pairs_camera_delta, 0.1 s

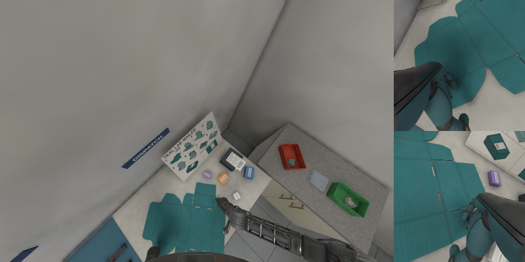R 167 489 843, 20 64 74, -55 -55 63, 36, tips 15 12 111, 15 82 113, 6 44 74, -10 40 66. L -212 701 750, 0 70 72, 0 72 -70, 35, tips 15 -12 111, 15 -82 113, 6 -43 75, -10 -40 66. Base. Head 0 66. Camera 995, 0 -41 -91

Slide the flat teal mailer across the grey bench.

R: position x=+0 y=+4 z=+13 rotation rx=+0.2 ry=+0.0 rz=+0.1 grip=+1 thumb thumb_x=+0 thumb_y=+0 thumb_z=+0 index index_x=+0 index_y=+0 index_z=-1 middle middle_x=+0 middle_y=+0 middle_z=+1 ring ring_x=+0 ring_y=+0 ring_z=+1 | L: position x=+0 y=+5 z=+14 rotation rx=-0.1 ry=+0.0 rz=+0.0 grip=-1 thumb thumb_x=+0 thumb_y=+0 thumb_z=+0 index index_x=+0 index_y=+0 index_z=+0 middle middle_x=+0 middle_y=+0 middle_z=+0 ring ring_x=-1 ring_y=+0 ring_z=+0 | base forward=+0 left=+0 turn_left=+0.0
